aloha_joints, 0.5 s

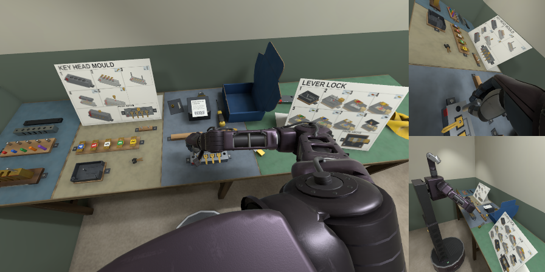R joints 37 49 -73 122 19 -61 53, 407 -93 95, 1 0 -100, 91 42 1, 4, tips 13 30 104, 20 47 105, 5 47 105, -8 35 48, -18 35 43. Torso joints 793. Base. Head -21 58. Camera 115 -27 677, 50 -19 -85, -36 -93 0
[0.640, 0.858, -1.273, 2.133, 0.340, -1.069, 0.917, 0.05, 0.013, 0.030, 0.104, 0.020, 0.047, 0.105, 0.005, 0.047, 0.105, -0.008, 0.035, 0.048, -0.018, 0.035, 0.043, 0.793, 0.000, 0.000, 0.000, -0.373, 1.010]

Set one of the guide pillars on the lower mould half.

[0.614, 0.833, -1.282, 2.114, 0.301, -1.061, 0.923, 0.00, 0.014, 0.038, 0.101, 0.019, 0.042, 0.104, 0.005, 0.043, 0.103, -0.008, 0.035, 0.048, -0.018, 0.035, 0.043, 0.793, 0.000, 0.000, 0.000, -0.372, 1.007]
